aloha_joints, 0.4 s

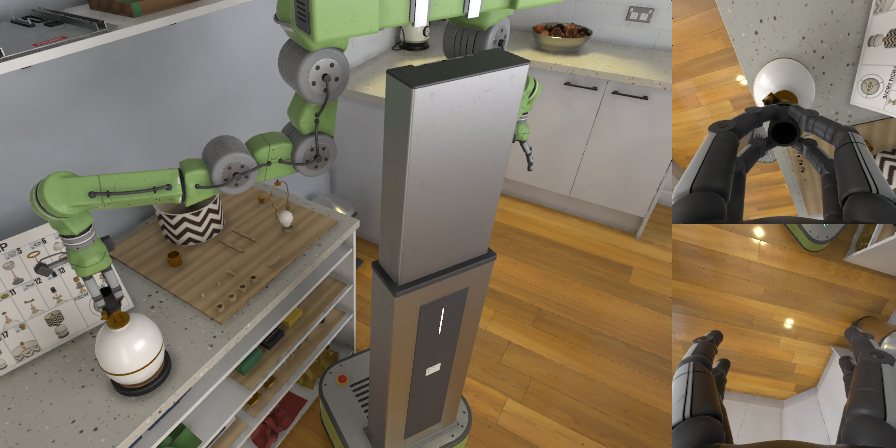R joints 66 -2 19 94 60 -148 -51, 232 -541 939, 0 0 -100, 71 71 0, 126, tips 18 -74 147, 18 74 147, -18 74 147, -18 -74 147. L joints 91 8 71 21 136 125 -121, 72 700 1031, 0 0 -100, 97 24 0, 7, tips 19 12 146, 18 -12 146, -18 -10 146, -18 11 146. Torso joints 838. Base. Camera -762 535 1734, 72 -32 -61, -42 -90 -3
[1.587, 0.143, 1.242, 0.371, 2.371, 2.189, -2.120, 0.06, 0.019, 0.012, 0.146, 0.018, -0.012, 0.146, -0.018, -0.010, 0.146, -0.018, 0.011, 0.146, 1.156, -0.026, 0.340, 1.646, 1.045, -2.576, -0.897, 1.00, 0.018, -0.074, 0.147, 0.018, 0.074, 0.147, -0.018, 0.074, 0.147, -0.018, -0.074, 0.147, 0.838, 0.000, 0.000, 0.000]

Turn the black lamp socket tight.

[1.587, 0.131, 1.289, 0.318, 2.396, 2.153, -2.479, 0.23, 0.018, 0.024, 0.147, 0.018, -0.024, 0.147, -0.018, -0.024, 0.147, -0.018, 0.024, 0.147, 1.156, -0.025, 0.340, 1.645, 1.045, -2.576, -0.897, 1.00, 0.018, -0.074, 0.147, 0.018, 0.074, 0.147, -0.018, 0.074, 0.147, -0.018, -0.074, 0.147, 0.838, 0.000, 0.000, 0.000]
